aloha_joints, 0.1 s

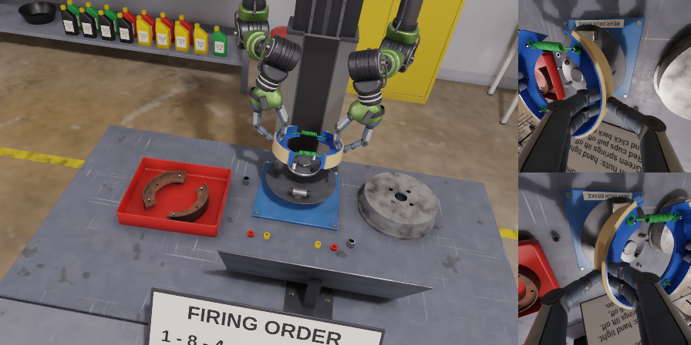R joints -22 -10 123 -24 -109 -75, 408 -93 1058, 18 34 -92, -6 94 33, 2, tips 0 -12 144, 12 7 146, -12 7 146. L joints -23 -10 123 -24 -109 -74, 407 98 1058, 19 -34 -92, 7 94 -34, 2, tips 0 10 144, 12 -10 146, -12 -10 146. Torso joints 821. Base. Camera 1408 -44 1821, -74 -6 -67, -15 99 7
[-0.400, -0.170, 2.150, -0.427, -1.906, -1.295, 0.02, 0.000, 0.010, 0.144, 0.012, -0.010, 0.146, -0.012, -0.010, 0.146, -0.382, -0.170, 2.149, -0.418, -1.904, -1.305, 0.02, 0.000, -0.012, 0.144, 0.012, 0.007, 0.146, -0.012, 0.007, 0.146, 0.821, 0.000, 0.000, 0.000]

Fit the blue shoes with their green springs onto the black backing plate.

[-0.403, -0.168, 2.151, -0.427, -1.909, -1.294, 0.00, 0.000, -0.014, 0.131, 0.012, 0.013, 0.135, -0.012, 0.014, 0.132, -0.376, -0.172, 2.152, -0.413, -1.902, -1.310, 0.00, 0.000, 0.013, 0.130, 0.012, -0.017, 0.132, -0.012, -0.018, 0.132, 0.821, -0.001, 0.001, 0.001]
